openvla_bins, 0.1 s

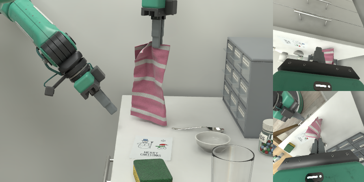R 55 -127 1201, -3 97 25, 47 -20 86, 2. L -66 47 1205, 63 74 25, -5 -28 96, 0. Camera 440, 2 -96 -28

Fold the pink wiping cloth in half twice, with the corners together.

127 124 126 127 128 129 0 128 128 128 128 128 128 1
